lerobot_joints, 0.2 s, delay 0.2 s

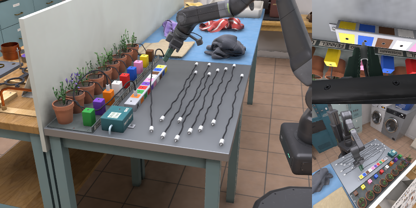R joints 24 37 69 6 43 -27, 651 -312 89, 50 -14 -85, 4 99 -14, 12. Torso joints 281. Base. Camera 535 1300 640, 9 -90 -43, -100 -9 -3
{"j1.pos": 23.7, "j2.pos": 37.0, "j3.pos": 68.9, "j4.pos": 6.0, "j5.pos": 42.9, "j6.pos": -26.6, "grip.pos": 10, "t1.pos": 280.8, "forward.pos": 0.0, "left.pos": 0.0, "turn_left.pos": 0.0}

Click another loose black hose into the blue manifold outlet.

{"j1.pos": 24.6, "j2.pos": 39.1, "j3.pos": 69.5, "j4.pos": 14.5, "j5.pos": 33.5, "j6.pos": -22.5, "grip.pos": 0, "t1.pos": 280.8, "forward.pos": 0.0, "left.pos": 0.0, "turn_left.pos": 0.0}
